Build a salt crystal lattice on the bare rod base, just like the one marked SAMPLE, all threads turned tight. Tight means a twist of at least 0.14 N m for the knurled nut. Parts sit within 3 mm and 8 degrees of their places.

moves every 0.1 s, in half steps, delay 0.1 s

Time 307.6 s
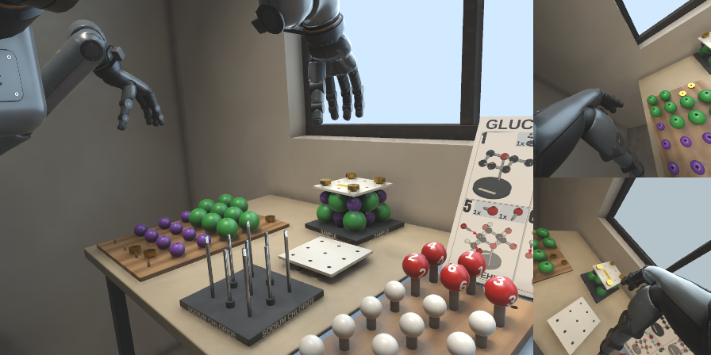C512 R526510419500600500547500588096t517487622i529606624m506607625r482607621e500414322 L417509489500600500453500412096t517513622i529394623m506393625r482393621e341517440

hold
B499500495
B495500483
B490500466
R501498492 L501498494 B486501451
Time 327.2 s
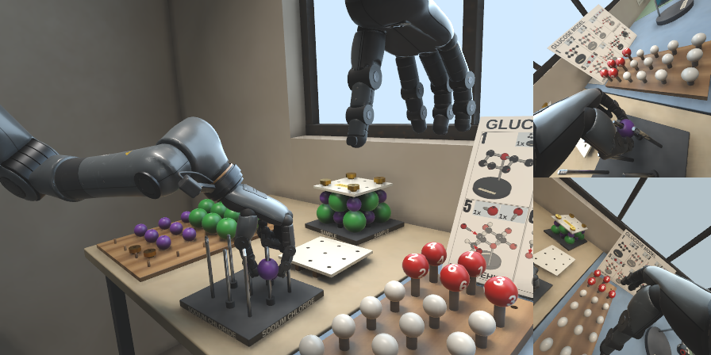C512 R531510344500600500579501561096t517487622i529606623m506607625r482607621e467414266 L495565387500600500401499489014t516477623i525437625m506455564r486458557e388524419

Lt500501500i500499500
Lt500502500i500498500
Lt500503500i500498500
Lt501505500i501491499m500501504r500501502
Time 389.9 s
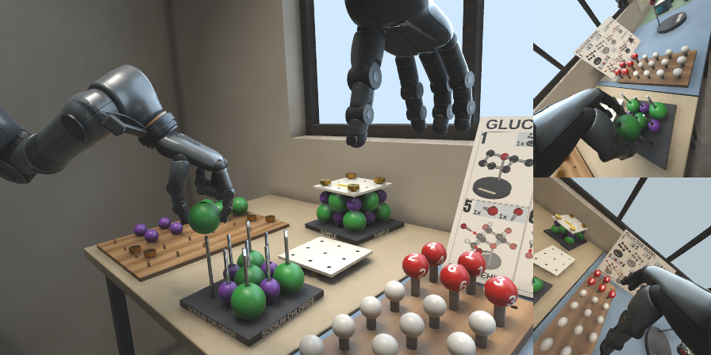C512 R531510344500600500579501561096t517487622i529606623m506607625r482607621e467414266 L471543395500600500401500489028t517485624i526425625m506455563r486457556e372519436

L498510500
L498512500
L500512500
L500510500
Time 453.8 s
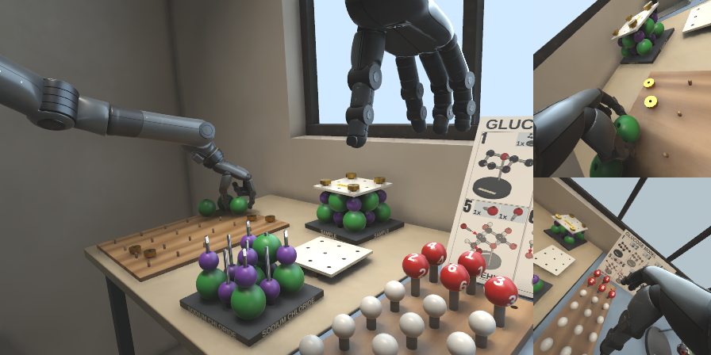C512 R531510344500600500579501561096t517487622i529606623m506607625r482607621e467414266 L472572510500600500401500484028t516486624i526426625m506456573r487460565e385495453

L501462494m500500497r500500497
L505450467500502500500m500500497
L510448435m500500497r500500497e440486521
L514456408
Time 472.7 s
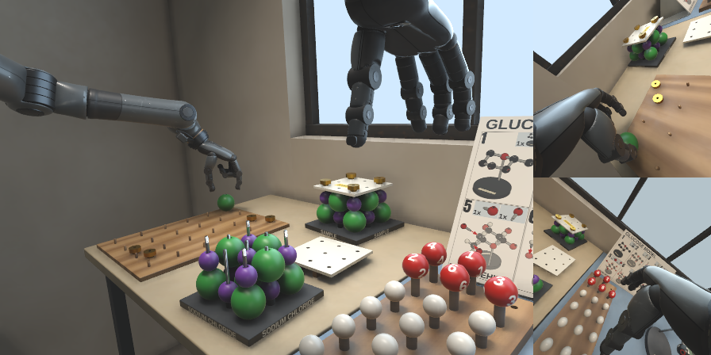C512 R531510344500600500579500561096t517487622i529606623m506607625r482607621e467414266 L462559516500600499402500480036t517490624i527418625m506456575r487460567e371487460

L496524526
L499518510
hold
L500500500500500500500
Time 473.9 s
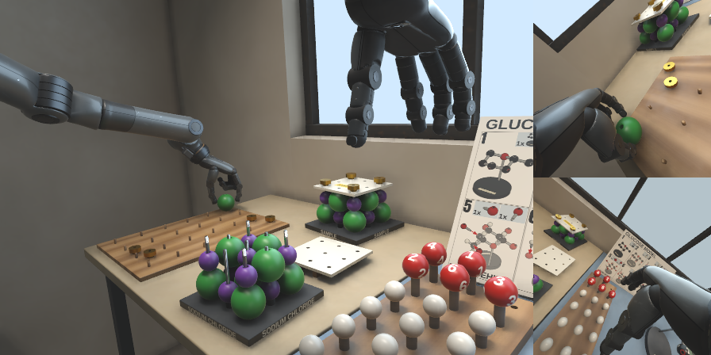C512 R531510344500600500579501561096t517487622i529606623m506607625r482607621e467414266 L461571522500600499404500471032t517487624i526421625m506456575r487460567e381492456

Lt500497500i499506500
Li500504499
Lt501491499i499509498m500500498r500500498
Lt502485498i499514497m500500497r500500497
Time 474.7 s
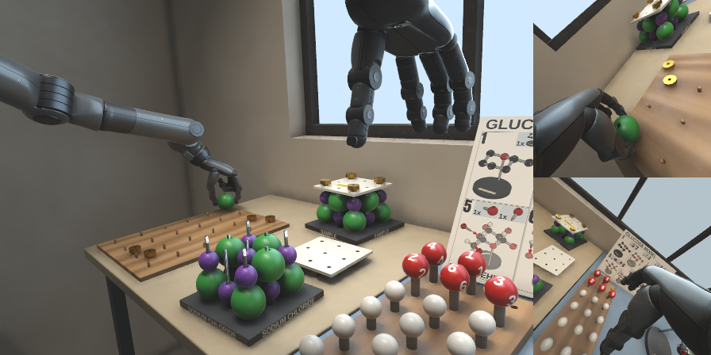C512 R531510344500600500579501561096t517487622i529606623m506607625r482607621e467414266 L461570522500600500404500471027t516485624i526426625m506456572r487460564e380492456

L506452437t503483498m500500497r500500497
L510464409500506500500
L511476397500506500500m500500497r500499497
L513482392498508500500
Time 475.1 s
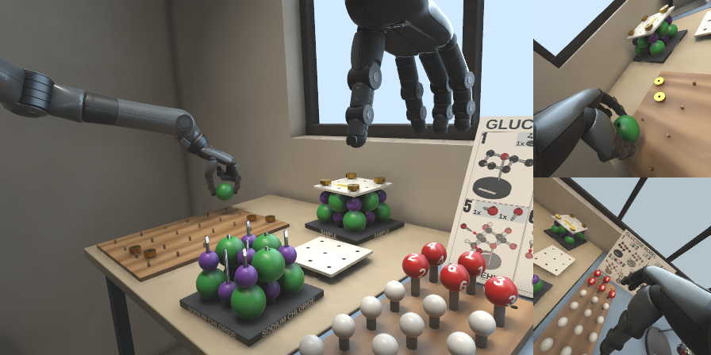C512 R531510344500600499579501561096t517487622i529606623m506607625r482607621e467414266 L463561511500600501404500474027t515485624i526426625m506456568r487460560e366487460

L515482392498508500500t503483497m500500497r500499498
L515484392498508500500
L515484392498506500500
L513482392498506500500m500499499r500499499
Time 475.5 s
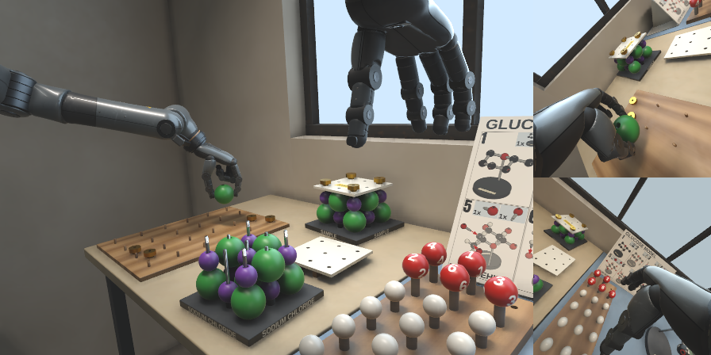C512 R531510344500600500579501561096t517487622i529606623m506607625r482607621e467414266 L466557488500600501402500479027t515484624i526425625m506456565r487459557e358487460

L513482392498508500500
L513482392500508500500
L515482392500508500500
L515484392498506500500
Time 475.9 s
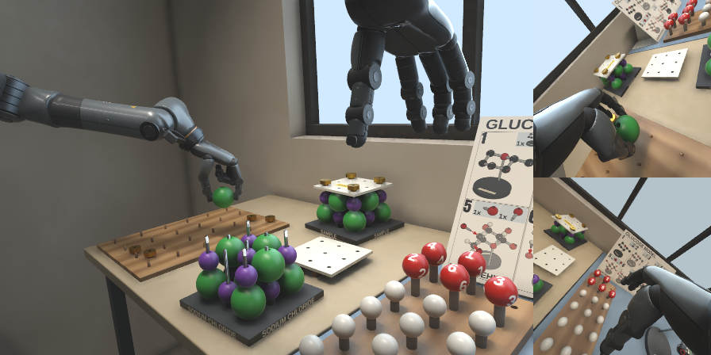C512 R531510344500600500579501561096t517487622i529606623m506607625r482607621e467414266 L468553465500600501401500484028t515484624i526425625m506455564r486458556e356490459

L513484394498506500500e518516494
L513482394500508500500
L513482392500508500500
L513482392500508502500
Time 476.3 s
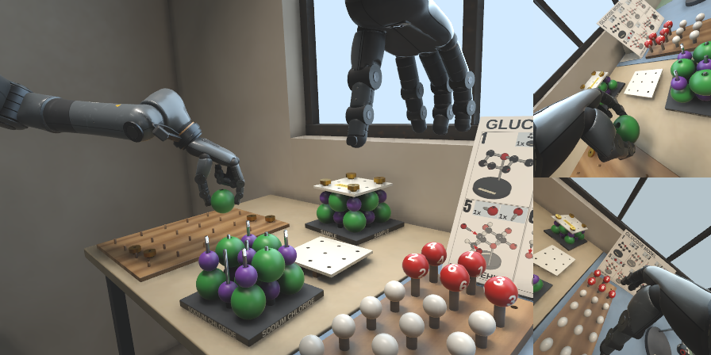C512 R531510344500600500579501561096t517487622i529606623m506607625r482607621e467414266 L471549442500600501401500488028t515484624i526425625m506455564r486458556e359494458

L515482392500508502500
L515482394500506500500
L513482392498506500500
L513482392498508500500
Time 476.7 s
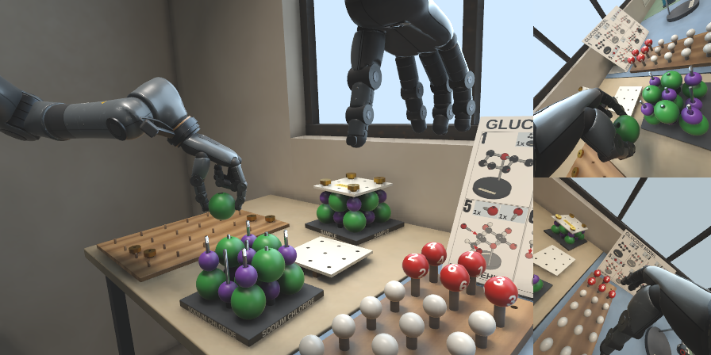C512 R531510344500600499579501561096t517487622i529606623m506607625r482607621e467414266 L475546419500600501400500493028t515484624i526425625m506455564r486458556e367500454

L513482394500508500500e560518475
L513482398500506500500t504483497r500499500
L512486407500506500500
L508502431
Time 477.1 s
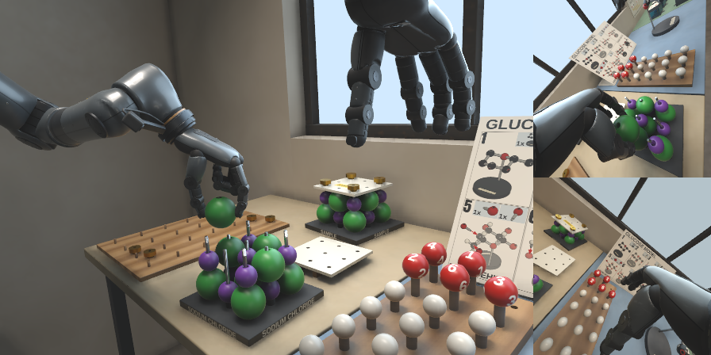C512 R531510344500600499579500561096t517487622i529606623m506607625r482607621e467414266 L477542396500600500400500498028t516484624i526425625m506455564r486457556e380505448

L505514461500502500500
L501514484500502500500
hold
hold
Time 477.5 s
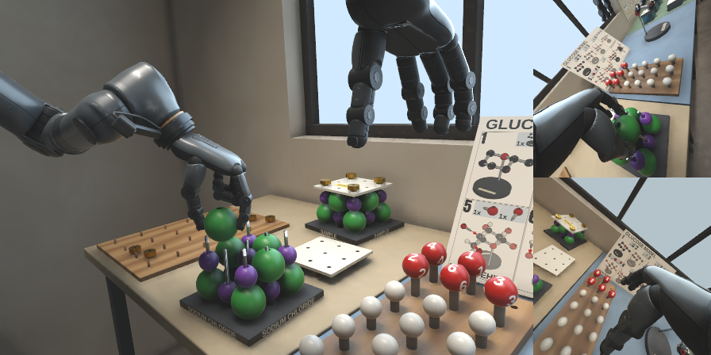C512 R531510344500600500579501561096t517487622i529606623m506607625r482607621e467414266 L479543386500600501400500500028t516485623i526425625m506455564r486457556e385508444

hold
L500500500
L500504500
L502508502
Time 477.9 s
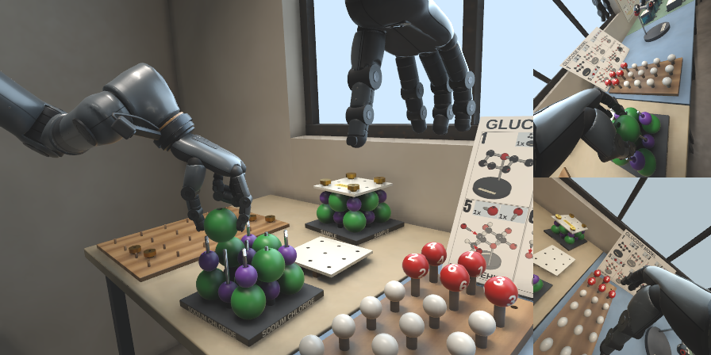C512 R531510344500600500579501561096t517487622i529606623m506607625r482607621e467414266 L479543386500600501400500500028t516485623i526425625m506455564r486457556e385508444

L502508502
L502508500498498498500
L500510500
L500512500
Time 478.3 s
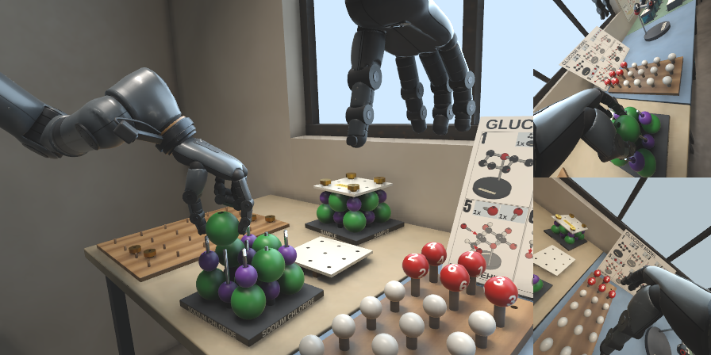C512 R531510344500600500579501561096t517487622i529606623m506607625r482607621e467414266 L479545386500600500400500500028t516485623i526425625m506455564r486457556e385509443

L500512500
L500512500
L500510500
L500512500
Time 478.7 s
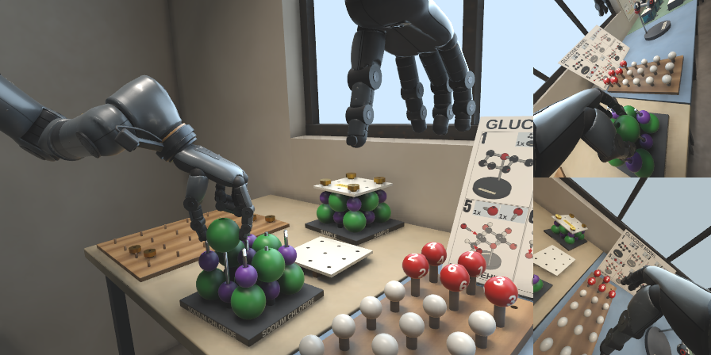C512 R531510344500600500579500561096t517487622i529606623m506607625r482607621e467414266 L479547386501600500400501500028t516485623i526426625m506455564r486457556e384510443

hold
hold
hold
L500512502
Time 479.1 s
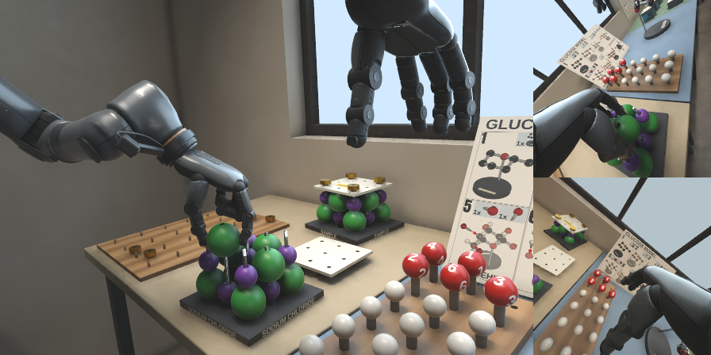C512 R531510344500600500579501561096t517487622i529606623m506607625r482607621e467414266 L479549386500600500400500500028t517485623i526426625m506455564r486457556e384510442

L500526502t502487499i499512498
L500532500t501496500i500504500
L500530500t500501500i500499500
L500518500t500501500i500499500
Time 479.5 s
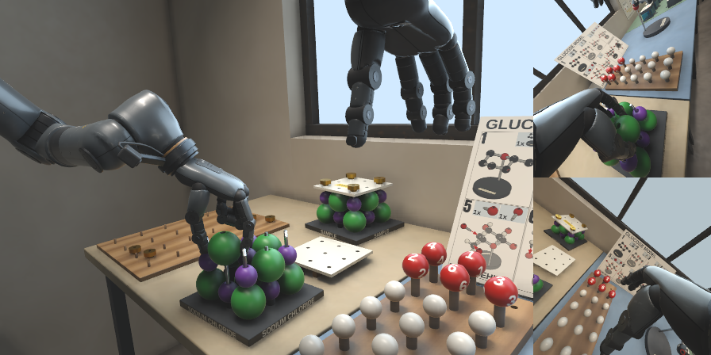C512 R531510344500600500579500561096t517487622i529606623m506607625r482607621e467414266 L479553386500600500400500500029t517486624i526425625m506455564r486457556e383511442

Lt500501500i500498500
L498500500t500502500i500498500
Lt500505500i501494500m500500502r500501502
Lt500503500m500501505r500501505
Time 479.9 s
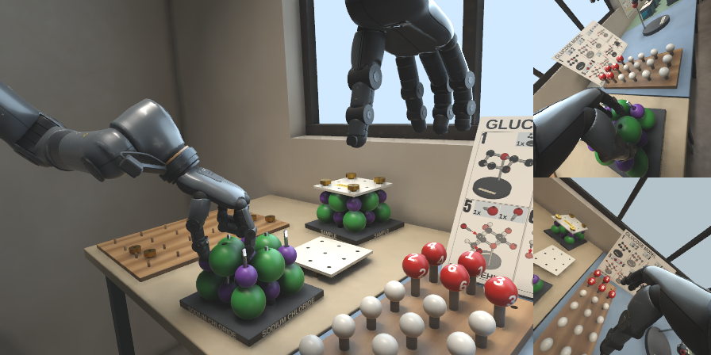C512 R531510344500600500579500561096t517487622i529606623m506607625r482607621e467414266 L479556386500600500400500500032t517488624i526423625m506455564r486457556e382512441

Lt500501500m500502507r500501505
Li500499500m500501507r500501505
R504498498 Lm500500506r500501505
R514494495504504498500 Lr500501504
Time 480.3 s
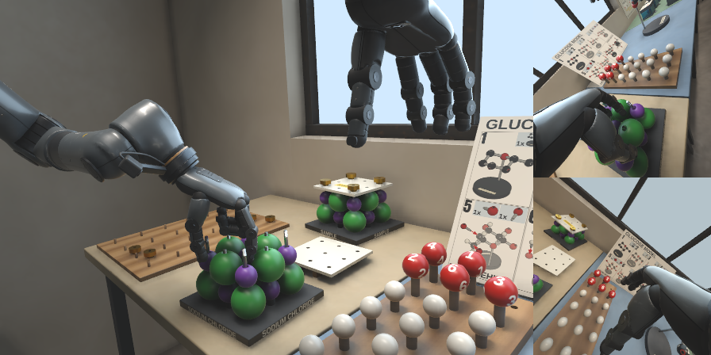C512 R531510344500600500579501561096t517487622i529606623m506607625r482607621e467414266 L479556386500600500400500500036t517490624i527418625m506457571r487458562e382512441

R525488490506508497500e502520478 Lr500501503
R537484483510512497500e503528470 Lm500500501
R546484478512516497500e507538463
R552488477514518497500e510550459
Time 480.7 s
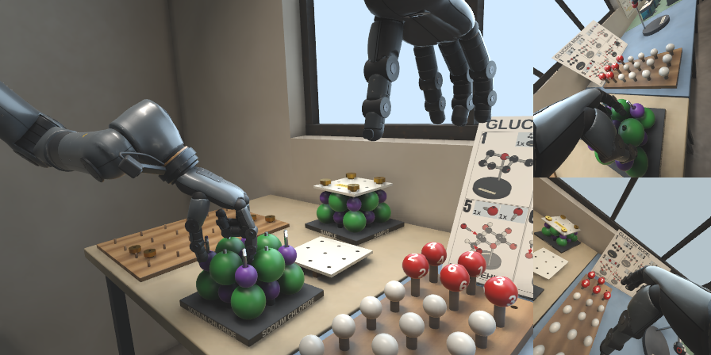C512 R536508342501600504582497557096t517487622i529606623m506607625r482607621e467417262 L479556386500600500400500500036t517490624i527418625m506456574r487460566e382512441

R556496479516520499500e517562460 L500500500
R557506485516520501500e523572464
R552518497514518505500e532582473
R545532514515514507500e539588487
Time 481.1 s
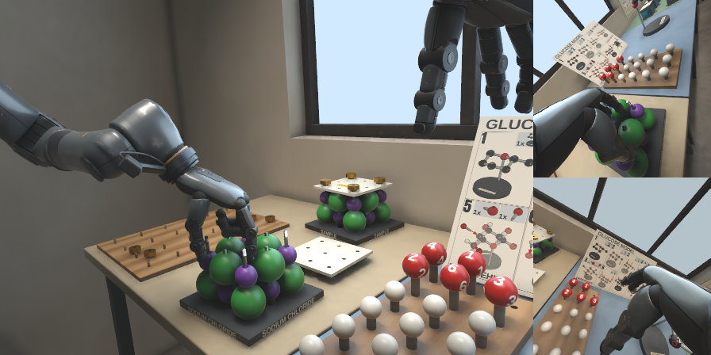C512 R548506338503599515590491543096t517487622i529606623m506607625r482607621e471430254 L479556386501600500400501500036t517490624i527418625m506456575r487460566e382512441

R537544533513510509500e546590502
R527550560509506509500e554590521 L500500502
R515556583505500510500e560586541 Le505494506
R503556602501494508500e562572561
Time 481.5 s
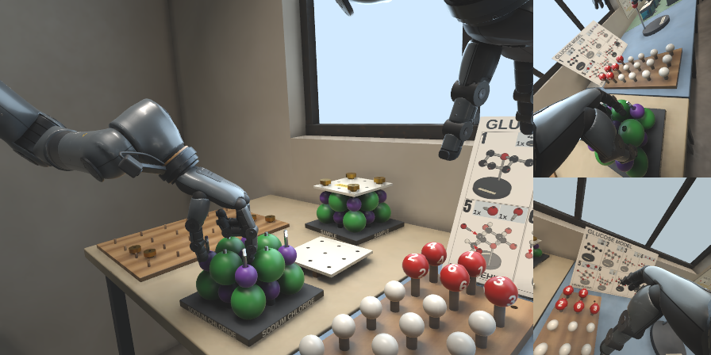C512 R556515345498597524593493535096t517487622i529606623m506607625r482607621e481450254 L479556386501600500400501500036t517490624i527418625m506456575r487460566e382512441

R490550617495490507500e559562575
R479542624492488505500e560546589
R471532625490484501500e550532594
R464522620486482495500e543520595
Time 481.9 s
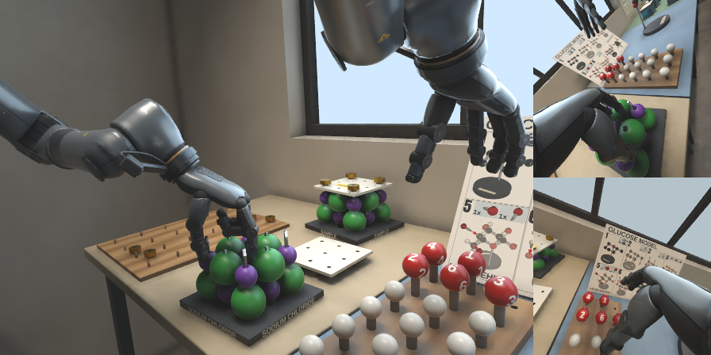C512 R554526369490597521591500541096t517487622i529606623m506607625r482607621e494463270 L479556387501600500400501499036t517490624i527418625m506456575r487460566e382511442

R464514612485482491500e534506593
R465508600485484491500e526498590
R469498585487486489500e517492577
R472496567489488489500e512490565
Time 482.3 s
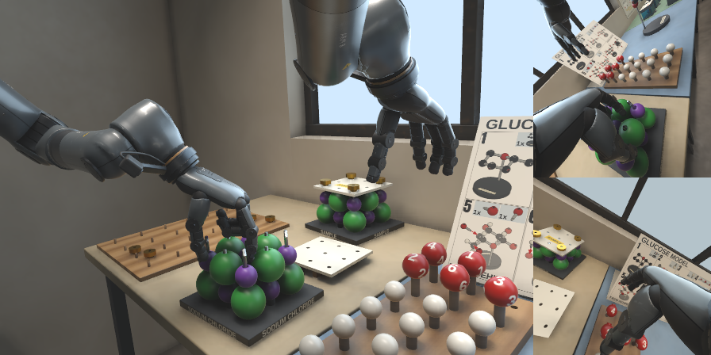C512 R547530392492599509585502553096t517487622i529606623m506607625r482607621e501465290 L479556387501600500400501499036t517490624i527418625m506456575r487460566e382511442

R478496550491490489500e506488550
R485496535493492493500e506490540 L500498498
R494498519496496496500
R497498506
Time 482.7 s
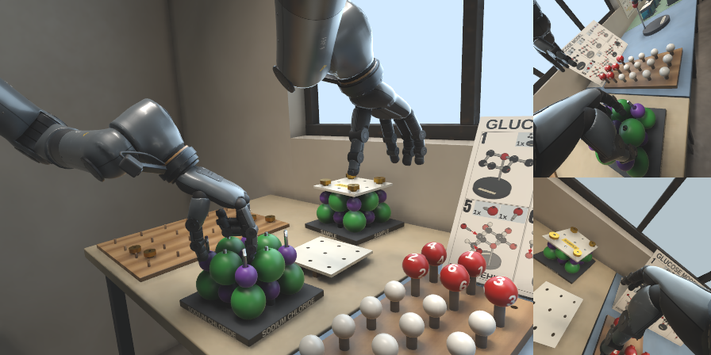C512 R542529404499600501581500559096t517487622i529606623m506607625r482607621e503463302 L479556386501600500400501500036t517490624i527418625m506456575r487460566e382511442

hold
hold
hold
R500500500
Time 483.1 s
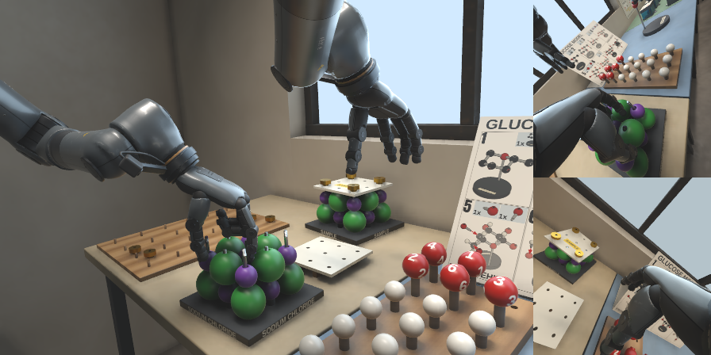C512 R542529405500600500580500560096t517487622i529606623m506607625r482607621e503463303 L479556386501600500400501500036t517490624i527418625m506456575r487460566e383512442

Rm500493500r500499500
Rm500467495r502480501
Rm500445474r504448488
Ri500499500m500449458r505438458
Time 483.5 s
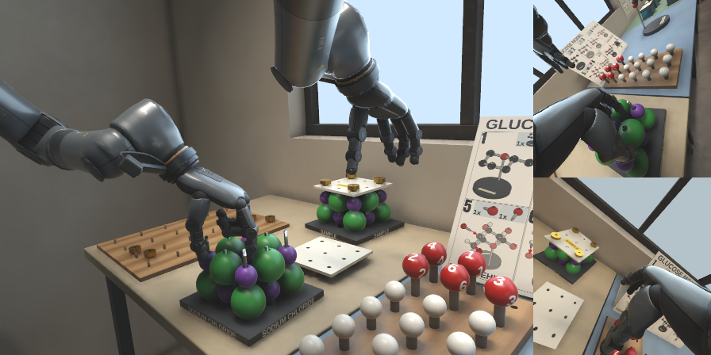C512 R542529405500600500580500560091t517487622i529606623m506585622r483594622e503463303 L479556386500600500400500500036t517490624i527418625m506456575r487460566e383512442

Rm500472461r503458448
Rr500486461
Rm500497492r500499484
Rm500499495r500500495
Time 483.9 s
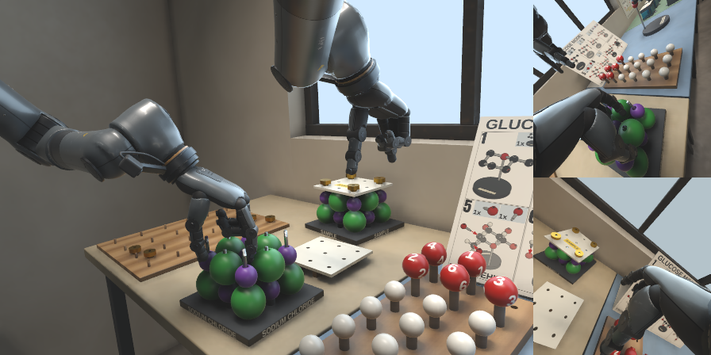C512 R542529405500600500580500560071t517487622i529605624m506544579r487540570e503463303 L479556386500600500400500500036t517490624i527418625m506456575r487460566e383512442

R500498500r500500498 L500498500
R498492502 L500482500
R496490504502500502500t500503501i499492502 L500462500
R493522507509500507500t500508502i499487502 L503438506
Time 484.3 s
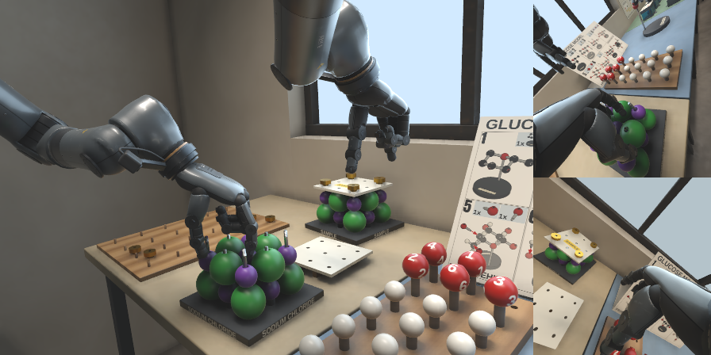C512 R542528405499600500580500560070t517487622i529605624m506544575r487540567e503462303 L479553386501600500400501500036t517490624i527418625m506456575r487460566e383512442

R489562509515500513500t500512502i499485501 L505422512
R487590511520500516500t500510501i499489500 L512438525496492500500
R487600515520500518500t500511500i500497500 L520468542490482499500t500503500i500496500
R487602515520500518500t500501500e489558509 L523496558486472497500t500504500e480498506
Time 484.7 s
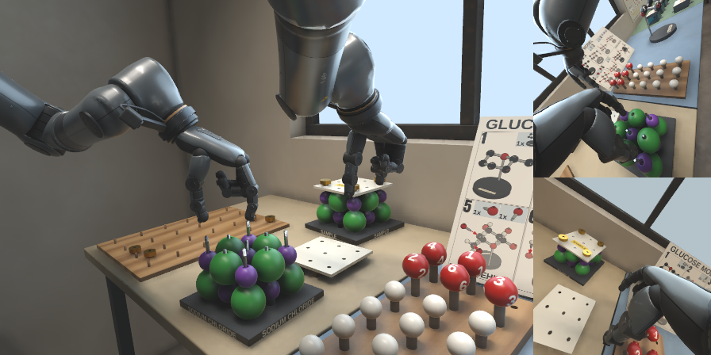C512 R539542408490599511580502560050t517499624i527588625m506544575r487540567e503469302 L481540390501600498400501496036t517490624i527418625m506456575r487460566e385508445

R485600515520500516500i500499500m500500499r500500499e487558513 L526512568486468495500
R485596513520500516500t500501500i500499500r500500499e483560514 L528520572485468493500
R487588511517500515500i500498500r500499500e481558512 L529522574483468493500
R493566507511502509500r500500501e485544513 L531522574483468493500
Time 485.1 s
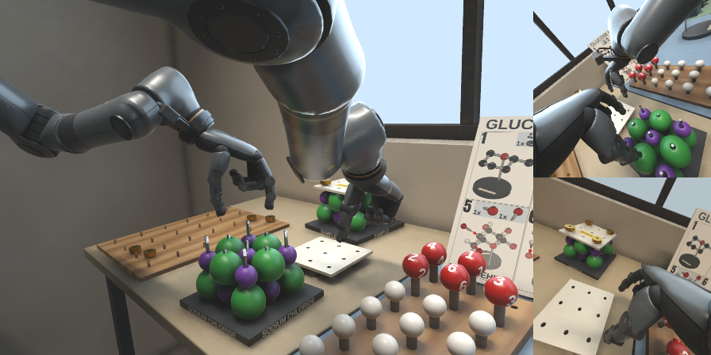C512 R536563411477594524580504560048t517502624i527588625m506544575r487540566e500482305 L487542404506599487404503473042t517494624i527414625m506456575r487460566e381508445

R496548502t500502500 L531522576486468495500
R498524502502500500500t500502500 L529522576486468495500
Rt500499500r500500499 L529522574485468493500
Rt500499500 L528522572485468493500
